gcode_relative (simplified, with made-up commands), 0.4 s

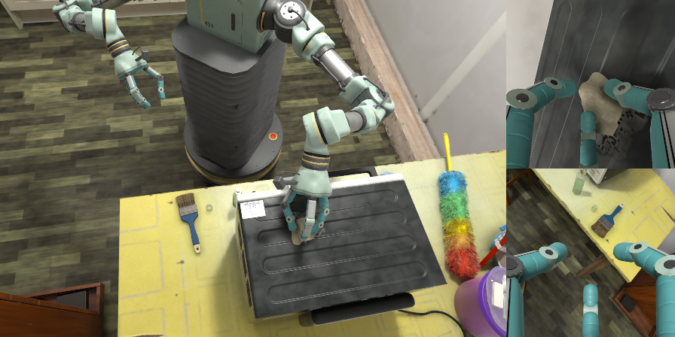R 440 -40 264, 29 71 -64, 91 -42 -5, 55, tips 0 -36 147, 31 18 147, -31 18 147. L 591 532 334, 70 29 -66, 4 -93 -36, 36, tips 0 25 147, 22 -13 147, -23 -17 148. Camera 868 501 1068, -43 -18 -89, -49 87 6

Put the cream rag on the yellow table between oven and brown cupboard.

T1 G91 G1 X0.1 Y-0.5 Z0.0 A0.0 B0.0 C0.0 S55.8
T2 G91 G1 X-5.2 Y-12.3 Z0.4 A0.0 B0.0 C0.0 S38.4
T2 M100 (middle) 1.0 1.6 0.0
